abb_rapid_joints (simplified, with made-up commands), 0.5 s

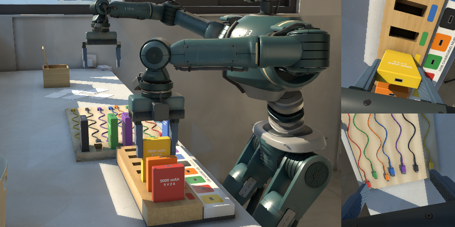R joints 122 58 -118 80 -68 91 -73, 495 -387 188, 1 11 -99, 100 2 1, 110. L joints 111 66 -112 90 -82 87 -67, 470 410 113, 1 0 -100, -100 -2 -1, 62. Torso joints 379. Base. Camera 676 1311 431, -25 -94 -25, -97 25 1
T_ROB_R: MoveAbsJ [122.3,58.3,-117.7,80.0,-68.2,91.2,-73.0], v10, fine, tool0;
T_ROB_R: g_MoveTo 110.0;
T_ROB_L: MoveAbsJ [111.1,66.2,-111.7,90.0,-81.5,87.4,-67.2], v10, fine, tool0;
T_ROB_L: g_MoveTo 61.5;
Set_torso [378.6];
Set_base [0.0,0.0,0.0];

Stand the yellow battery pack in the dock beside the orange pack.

T_ROB_R: MoveAbsJ [122.1,57.8,-117.7,79.5,-68.1,91.3,-73.0], v10, fine, tool0;
T_ROB_L: MoveAbsJ [108.9,66.1,-113.5,89.8,-82.0,83.8,-67.4], v40, fine, tool0;
T_ROB_L: g_MoveTo 51.6;
Set_base [0.1,0.0,0.0];
